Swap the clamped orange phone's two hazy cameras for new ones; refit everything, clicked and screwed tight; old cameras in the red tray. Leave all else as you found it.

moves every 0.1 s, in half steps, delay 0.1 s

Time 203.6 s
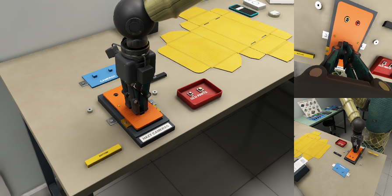C540 R495621391500600500581500559013e601507389

R500504500
R500504500
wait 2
R499502502
R499498502
hold
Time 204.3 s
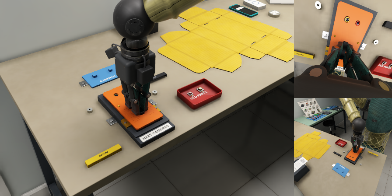C540 R495621391500600501581499559013e601507389

hold
R497500500
R497502500
R499504502
R499506502
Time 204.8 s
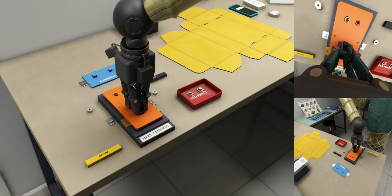C540 R495621391500600500581500559013e601507389

hold
hold
R500502500
R500498500
hold
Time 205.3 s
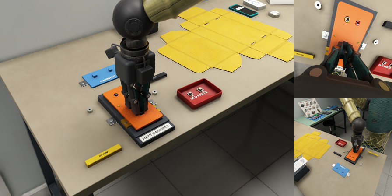C540 R495621391501600501581499559013e601507389

hold
R498500499
R498502499
R500504500
hold
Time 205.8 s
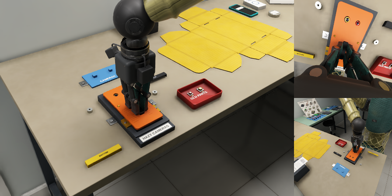C540 R495621391500600500581500559013e601507389

R500504500
hold
hold
R500502500
R498498499
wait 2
R498500499
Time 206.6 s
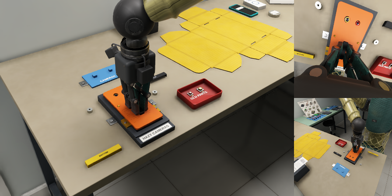C540 R495621391500600500581500559013e601507389

R498502499
R498504499
hold
R500504500
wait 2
R498512499
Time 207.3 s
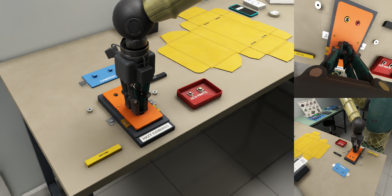C540 R495621391500600501581499559013e600507389

R498520499
R500528500e497518510
R500534500e498522513
R500536500
hold
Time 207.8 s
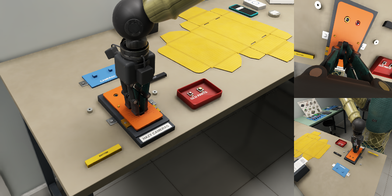C540 R495622391501600501581499559013e600508389

hold
R500526500
R500516500
R500506500
R500498500
R498496499
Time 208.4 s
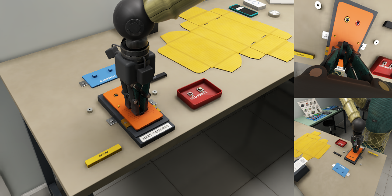C540 R495622391500600500581500559013e601507389

R498498499
hold
hold
R500492500
R500486500
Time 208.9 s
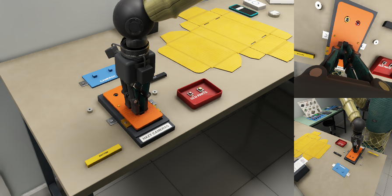C540 R495621391500600500581500559013e601507389

R500488500
hold
hold
R500500500499502502500
R500502500498502503500
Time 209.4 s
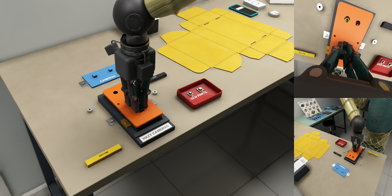C540 R495619391500600500581500559013e602506389

R500506500
R500510500
R498512499
R500512500e498510506
hold
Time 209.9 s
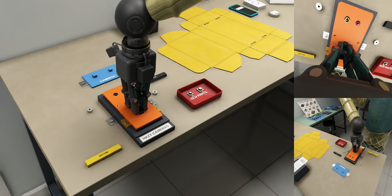C540 R495621391498600499581502559013e602507389

R500506500
hold
hold
R498514499
R498524499
R498532499
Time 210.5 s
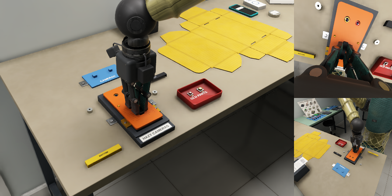C540 R495621391499600498581502558013e602509390

R498538499
R498540499
hold
hold
R498530499
R497520500
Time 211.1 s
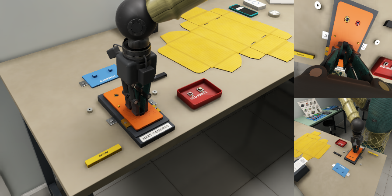C540 R495622391498600499581502558013e602508390

R497508500e499506504
R497498500e502504504
hold
R497496500
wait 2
R497496500498500499520
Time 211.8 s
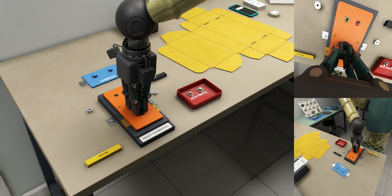C540 R495622391499600499581502559013e602508390

hold
hold
R501502498500500500500
R500490500500498500500
R502470504500494500500
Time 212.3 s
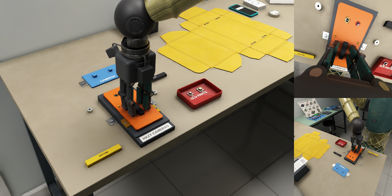C540 R495622391499600499581502558033e602508390

R508462513500478500500
R516472525500454500500e536516522
R523488540500436500500e543534535
R528500546500426500500e544540538
R528502546500420500500e541542536
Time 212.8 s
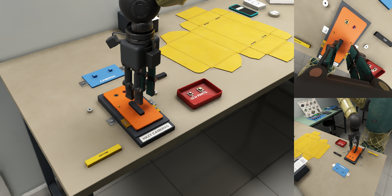C540 R498615397499600499559502581033e609511394

R526502545502420501500e539542532
R526504548502420501500e538540529
R528502546501420498500e537540528
R526504545501422498500e532538524
R523512543500426500500e529536522
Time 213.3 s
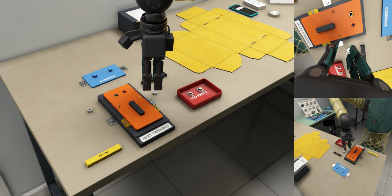C540 R506615410500600499486501599033e621522403

R519520535500440500500e524534518
R515530524502458501500
R509536512503476500500
R502536504
R498528499
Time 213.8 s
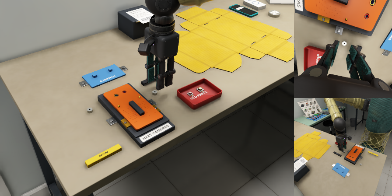C540 R511622418500600500441500581033e626530407

R498514499
R500502500
hold
hold
R500506500499500502490
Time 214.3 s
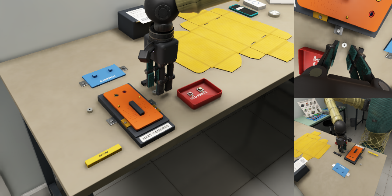C540 R511625418500600500441500581033e625531407

R500512500
R502516501e501514506
R501514498
R501508498
hold
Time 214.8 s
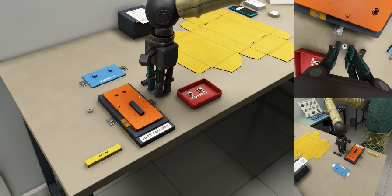C540 R511629419499600500441500581023e625534408

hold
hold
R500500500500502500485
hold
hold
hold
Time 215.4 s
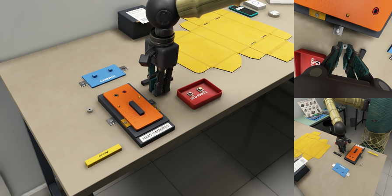C540 R511629418499600500442500581013e625534408

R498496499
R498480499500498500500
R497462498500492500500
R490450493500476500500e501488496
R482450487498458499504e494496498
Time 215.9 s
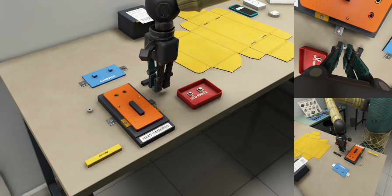C540 R510623418499600500437500578014e626532408

R475460483500438497500e483502499
R469470479500420500500e479510501
R465482473500412500500e473516502
R462490474500408500500e469522504
R462494474500406500500e468522503
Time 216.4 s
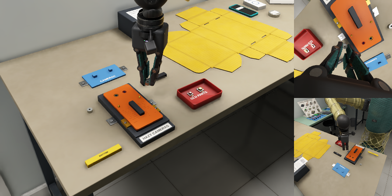C540 R504615413500600499404500529013e621533408

R464498475498410499500e470522503
R471506478500426500500e473522502
R478516483499444502500e482522504
R489524492499468502500e489520504
R497528498e496516505
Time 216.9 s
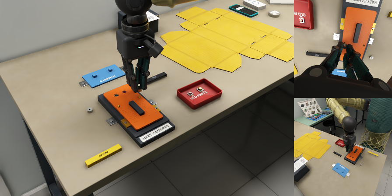C540 R495616407501600499410500455013e613539408

R500520500
R500506500
hold
hold
hold
R500500500
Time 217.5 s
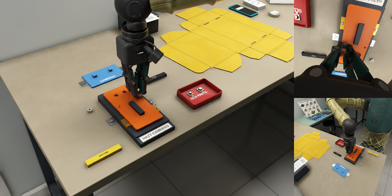C540 R494620407500600499412500452013e613541409

R502502501
R502504501
R500506500
R498508499
R498508499
hold
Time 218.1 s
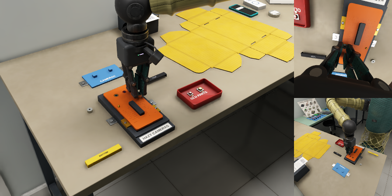C540 R495621407500600499412500452013e613542409

hold
R498498499
R498494499
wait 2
R498496499
R498500499
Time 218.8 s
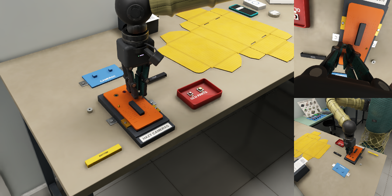C540 R495621407500600499412500452013e613542409

R500504500
R500504500
hold
hold
R502502501500516500500
R504502501502538501500e504492498
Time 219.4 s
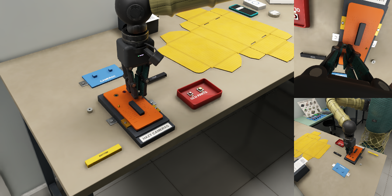C540 R495621407500600499412500452013e613542409

R509502502503566500500
R513502500500590500500e506478495
R514502498500600500500e509478494
R514502495500602500500e509472492
R513502492500602500500e504468488
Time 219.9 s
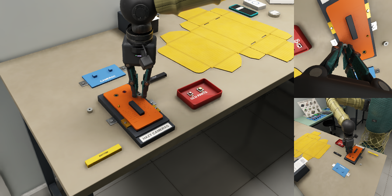C540 R497621408500600500401500516013e615537408

R512502491501602498500e502466487
R508502489500602497500e496466485
R507502488498602499500e495462484
R504502485500602500500e492460481
R502502484500602500500e487460478
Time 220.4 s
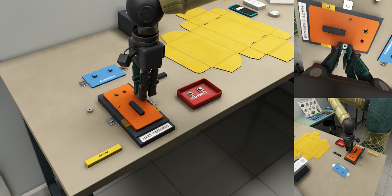C540 R501621405500600500458500591013e615527404

R499502484500602500500e484460475
R496502485500602500500e479460474
R492502487500600500500e473460472
R491502488500594500500e473462472
R493502492500558500500
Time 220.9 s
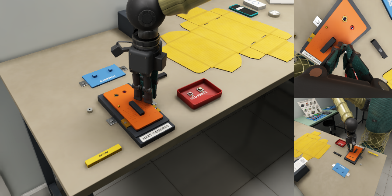C540 R501621401499600500543500590013e611515397

R497500498500520500500
hold
hold
R500500503498482499510
R504500505498460499508
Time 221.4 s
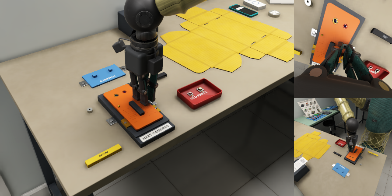C540 R500621400500600501572500570013e608512395

R506502509500434500500e520532523
R504500511499410502500e525542529
R503500512500400500500e523544530
R501500516500400500500e518542526
R498500513500398500500e513542522
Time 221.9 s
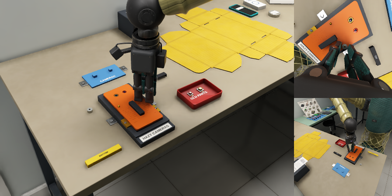C540 R501621403500600500513500599021e613521401

R495500514500398500500e510540520
R493500512500398500500e504538518
R490500510500398500500e502538517
R488500509500400500500e499536514
R487500508500400500500e496534512
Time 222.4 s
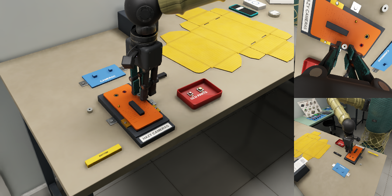C540 R499621406500600500425500566021e615532406

R486500502500398500500e494532511
R486500499500398500500e491528508
R486500499500398500500e490528507
R487500498500406500500e492526507
R492502497500442500500
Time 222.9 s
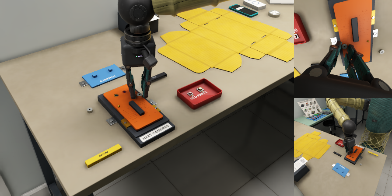C540 R496621407500600500403500476021e614540409

R497500498500480500500
hold
R500498500500500500500
R500500500
R500500500500500500487
hold
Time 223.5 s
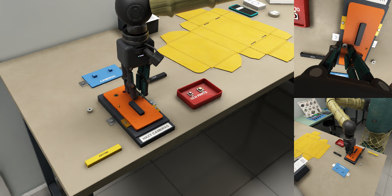C540 R495622407500600500413500451021e613542409

hold
hold
R500500497500504500500
R503500500500518500500
R504500501500536500500
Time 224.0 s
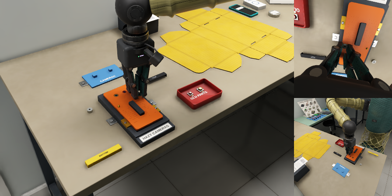C540 R495622407500600500412500452014e613542409

R510500500500566500500e505486496
R513500500500590500500e506480495
R514500498500600500500e508474493
R514500495501602498500e507470490
R513500492500602500500e504468488
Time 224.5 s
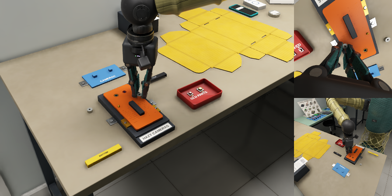C540 R498622408500600500403500526014e615537408

R511500488500602500500e502466487
R510500487500602500500e498464486
R505500486500602500500e495462484
R504500485498602499500e490462480
R501500486500600500500e487460478
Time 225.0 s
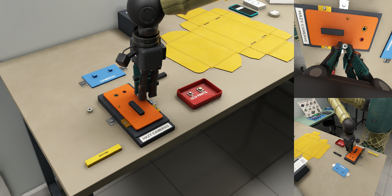C540 R501622405499600500467500594014e615527404

R498500483500602500500e484460478
R495500484500602500500e481460475
R492500487500602500500e476458472
R491500488500594500500e476462472
R492500494500558500500
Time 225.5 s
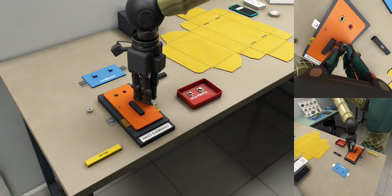C540 R500622401500600500559500581014e611516398

hold
hold
hold
R500500503500482500510
R504500505499460502507
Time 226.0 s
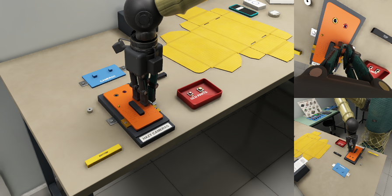C540 R500622400500600500571500571014e608513395

R504500508499432502500e522532524
R504498511500410500500e524542528
R504500515500400500500e521544529
R501500516500398500500e518542526
R498500513500398500500e513540522
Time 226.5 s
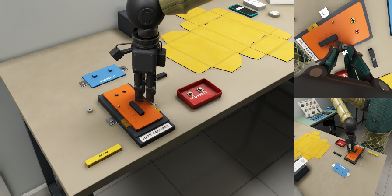C540 R501621403500600500513500599021e613521401

R495500514500398500500e510540520
R493500512500398500500e504538518
R492502511500398500500e501536516
R488500509500400500500e498534513
R487500508500400500500e494534511
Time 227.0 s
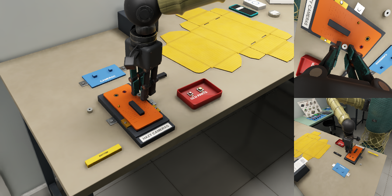C540 R499622407500600500419500559021e615532406

R486500502500398500500e493532510
R484500501500398500500e491530508
R484500498500398500500e491528508
R488500496500406500500e492524507
R492500497500442500500e495514504
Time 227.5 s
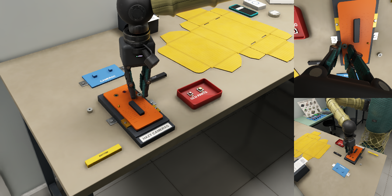C540 R495622407500600500406500467021e613541409

R497498498500480500500
hold
hold
R500502500500500500488
hold
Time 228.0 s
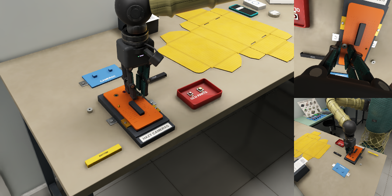C540 R495621407500600500413500451021e613543410

R500500500
hold
R500500500500504500500
R502500501500518500495
R504500501500538500500
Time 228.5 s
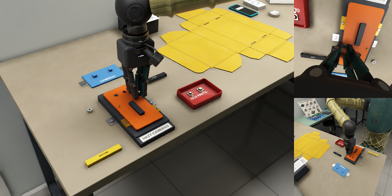C540 R495622407500600500411500454014e613542410

R509500502500566500500e508484496
R512498501502588501500e509480494
R514500498500598500500e508474493
R514500495500602500500e506472492
R513500492501602498500e503468490
